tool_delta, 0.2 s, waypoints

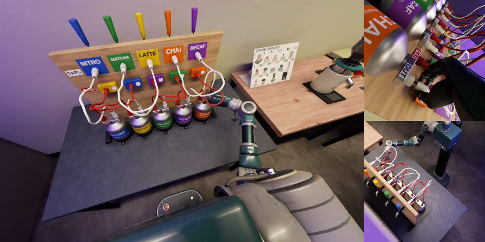R 169 495 538, -26 5 96, -96 3 -26, 11, tips 14 34 124, 24 61 125, 5 60 125, -10 43 56, -22 42 51. Base. Head -16 56. Camera 719, 0 83 56, 100 0 0

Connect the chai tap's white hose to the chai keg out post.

R503500500500501500489t502529487i497485494m500486493r500500501l500500500 B500500500
